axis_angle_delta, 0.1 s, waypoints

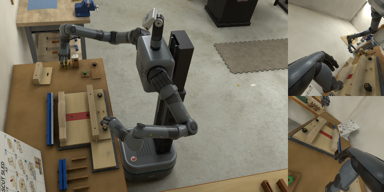R 576 -293 153, 1 3 -100, 33 94 3, 78, tips 17 0 123, 28 94 125, 6 94 124, -13 40 67. L 369 342 207, 38 -55 -74, -43 61 -67, 42, tips 16 -18 124, 26 -76 125, 6 -76 125, -15 -75 121. Base. Camera 492 1290 1454, -21 -66 -72, -97 22 8

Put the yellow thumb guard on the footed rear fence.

right position: 2.9 -9.9 -3.0; rotation: -0.52 -0.68 -0.52 0.4; gripper: 7.8; thumb: 0.0 0.1 0.1; index: 0.0 -0.1 0.0; middle: 0.0 0.0 0.0; ring: 0.0 0.0 -0.1
left position: 0.0 0.0 0.0; gripper: 4.2; thumb: 0.0 -0.1 0.0; index: 0.0 0.0 0.0; ring: 0.0 0.0 0.0
base: 0.0 0.0 0.1
